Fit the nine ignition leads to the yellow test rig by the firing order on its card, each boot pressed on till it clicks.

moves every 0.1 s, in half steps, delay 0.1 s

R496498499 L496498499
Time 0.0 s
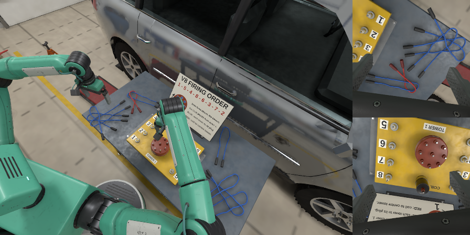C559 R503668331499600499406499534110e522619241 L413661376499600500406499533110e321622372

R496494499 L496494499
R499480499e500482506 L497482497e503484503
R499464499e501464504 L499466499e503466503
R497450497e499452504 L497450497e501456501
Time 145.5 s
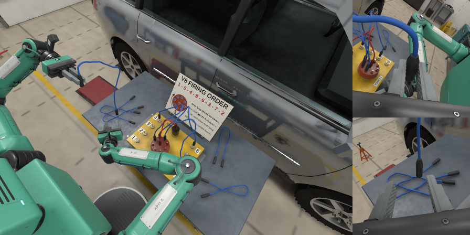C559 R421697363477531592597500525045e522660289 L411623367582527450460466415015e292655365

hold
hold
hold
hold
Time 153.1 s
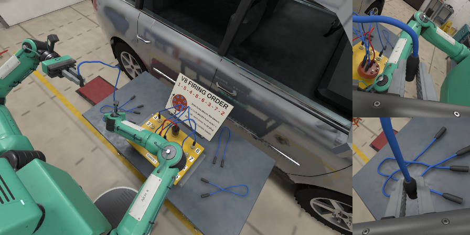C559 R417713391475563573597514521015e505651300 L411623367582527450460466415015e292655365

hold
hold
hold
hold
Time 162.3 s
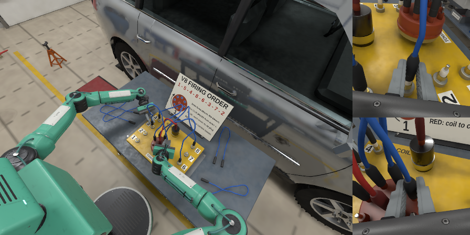C559 R499722348515557581598500482015e553658242 L474731383542537417411500455015e369688389

hold
hold
hold
hold
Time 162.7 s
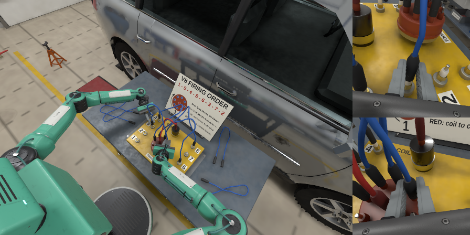C559 R499722348515557581598500482015e553658242 L474731383542537417411500455015e369688389

hold
hold
hold
hold
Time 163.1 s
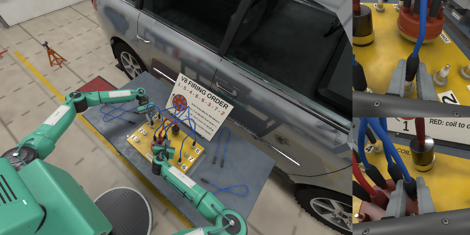C559 R499722348515557581598500482015e553658242 L474731383542537417411500455015e369688389

hold
hold
hold
hold
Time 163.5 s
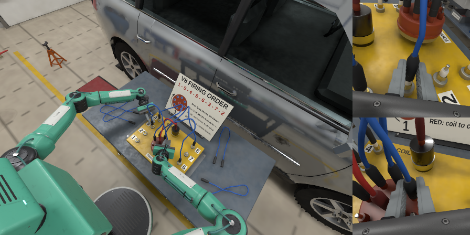C559 R499722348515557581598500482015e553658242 L474731383542537417411500455015e369688389

hold
hold
hold
hold
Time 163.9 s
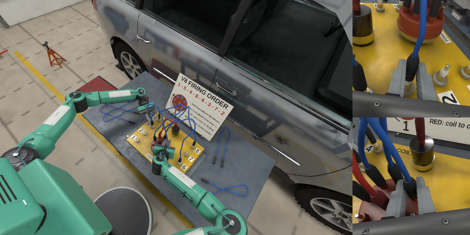C559 R499722348515557581598500482015e553658242 L474731383542537417411500455015e369688389

hold
hold
hold
hold
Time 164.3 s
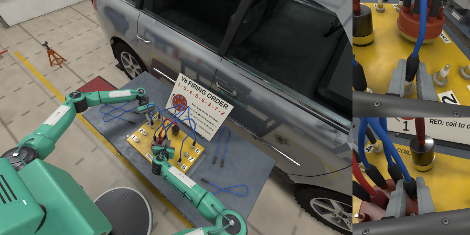C559 R499722348515557581598500482015e553658242 L474731383542537417411500455015e369688389

hold
hold
hold
hold
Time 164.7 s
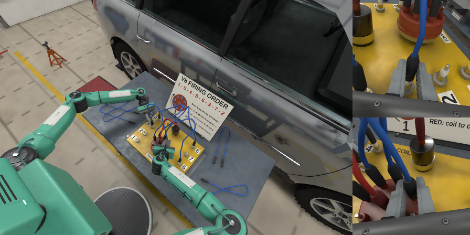C559 R499722348515557581598500482015e553658242 L474731383542537417411500455015e369688389

hold
hold
hold
hold
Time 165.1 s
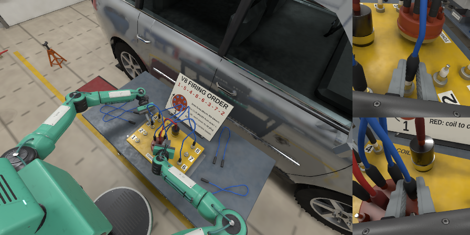C559 R499722348515557581598500482015e553658242 L474731383542537417411500455015e369688389

hold
hold
hold
hold
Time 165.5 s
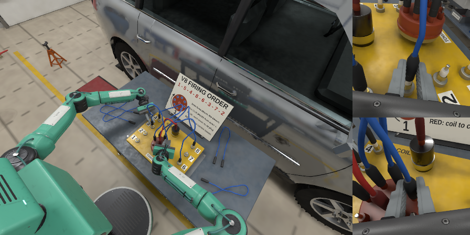C559 R499722348515557581598500482015e553658242 L474731383542537417411500455015e369688389

hold
hold
hold
hold
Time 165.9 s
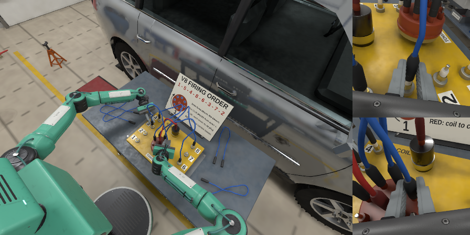C559 R499722348515557581598500482015e553658242 L474731383542537417411500455015e369688389

hold
hold
hold
hold
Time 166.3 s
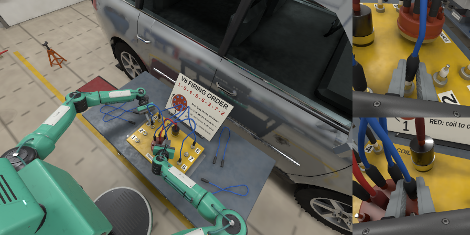C559 R499722348515557581598500482015e553658242 L474731383542537417411500455015e369688389

hold
hold
hold
hold
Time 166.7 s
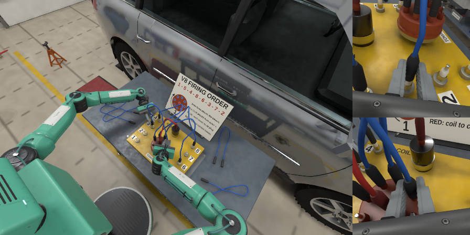C559 R499722348515557581598500482015e553658242 L474731383542537417411500455015e369688389

hold
hold
hold
hold
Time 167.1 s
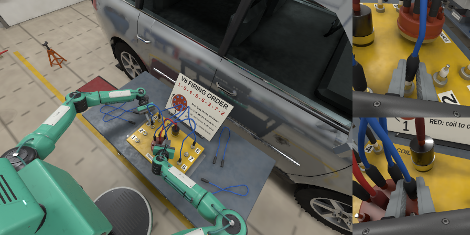C559 R499722348515557581598500482015e553658242 L474731383542537417411500455015e369688389

hold
hold
hold
hold
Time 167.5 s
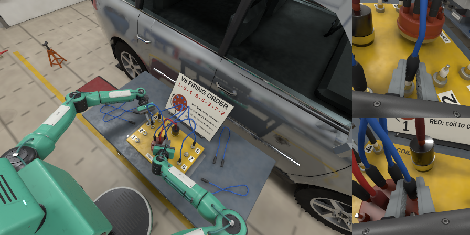C559 R499722348515557581598500482015e553658242 L474731383542537417411500455015e369688389

hold
hold
hold
hold
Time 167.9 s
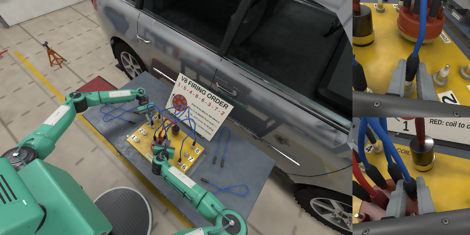C559 R499722348515557581598500482015e553658242 L474731383542537417411500455015e369688389

hold
hold
hold
hold
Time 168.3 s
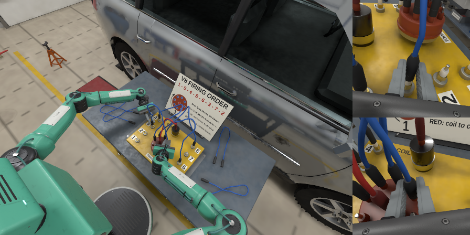C559 R499722348515557581598500482015e553658242 L474731383542537417411500455015e369688389

hold
hold
R499496496499500498510 L497494500500500500510
R499496496499500498507 L497494500500500500507
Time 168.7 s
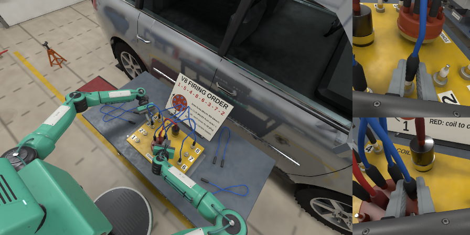C559 R499722348515557581598500482015e553658242 L474731383542537417411500455015e369688389

hold
hold
hold
R497488487 L495494509
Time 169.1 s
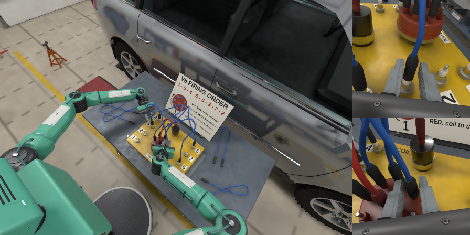C559 R499722347516557580598499482022e553658242 L473731383542537417411500455022e369688389

R493476469501500502509 L486486524
R492466452503498503500 L480476535
R493464444506496508500 L475468539
R495462447520490517500 L478464536
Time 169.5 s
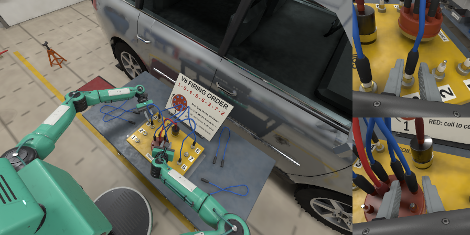C559 R498719344515557581598500482031e554656237 L472729387542536417411500455022e369687389

R497460456533484530500 L485464528
R497456459536476538500 L493476514
R495452460537470539500 L497488503
R495456453527464540500
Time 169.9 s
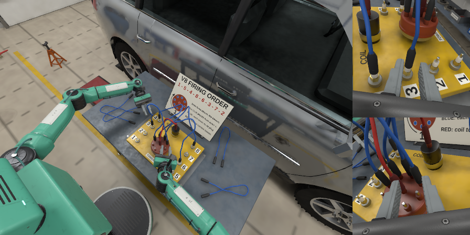C559 R497709333496541591597522495031e557663213 L468722395542537417411500455022e368684390

R497466443515458537500
R504482445499462530500
R513502453487472521500
R517510460480478517500
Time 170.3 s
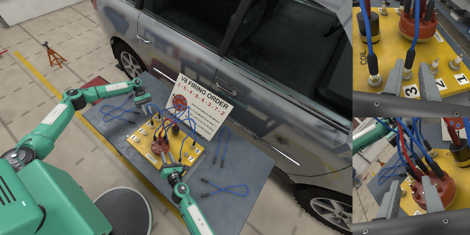C559 R497703322463526589586545523031e555666191 L468722395542537417411500455022e368684390

R525518464473482514500e497414503
R536526465463488512500e496410508
R546534465455496511500e492416519
R559538464449504511500e491420520
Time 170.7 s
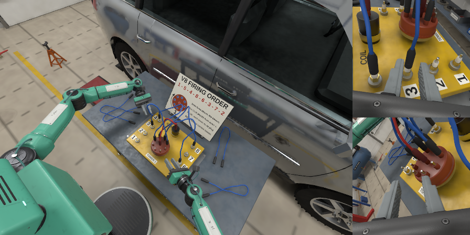C559 R502706314449537578577560523031e554649188 L468722395542537417411500455022e368684390

R570540465445512512500e491430523
R577536470444520510500e494454518
R578534472445526509500e497478513
R576530476448530509500e499484511
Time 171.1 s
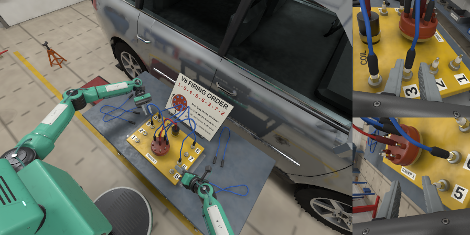C559 R517715307449559563571570492031e552636191 L468722395542537417411500455022e368684390

R575524477451534510500e500488518
R571520483454538510500e501490520
R567518484455542509500e502492524
R563518485456544510500e503492529
